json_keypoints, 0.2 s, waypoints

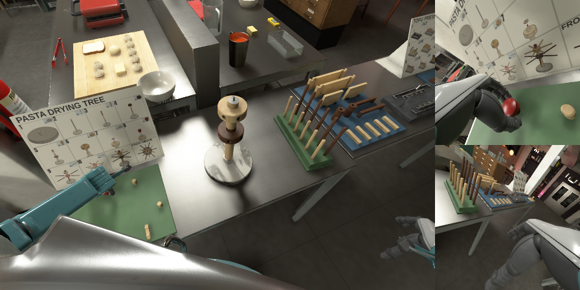R 329 -378 194, 9 15 -98, 87 -50 0, 96, tips 15 -12 123, 21 106 124, 4 106 125. L 293 503 39, 0 0 -100, -25 -97 0, 44, tips 15 -17 124, 21 -76 125, 4 -76 125. Base. Camera 89 20 768, 56 16 -81, 27 -96 0
{"right": {"points": [318.9, -396.0, 312.5, 278.7, -349.2, 194.3, 379.5, -406.7, 194.2], "thumb": [15.0, -12.0, 123.1], "index": [21.2, 105.6, 124.2], "middle": [4.1, 106.3, 125.3]}, "left": {"points": [292.8, 502.7, 158.8, 285.2, 471.3, 38.8, 301.1, 533.7, 38.8], "thumb": [15.3, -16.9, 124.4], "index": [20.8, -76.0, 125.5], "middle": [4.2, -76.5, 125.2]}, "base": [0.0, 0.0, 0.000]}

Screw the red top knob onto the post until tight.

{"right": {"points": [318.9, -396.0, 312.5, 278.8, -349.2, 194.4, 379.6, -406.7, 194.3]}, "left": {"points": [292.8, 502.7, 158.8, 286.2, 475.4, 38.8, 300.0, 529.9, 38.8], "thumb": [15.4, -20.9, 124.3], "index": [20.8, -71.0, 125.5], "middle": [4.2, -71.5, 125.2]}, "base": [0.0, -0.1, 0.000]}
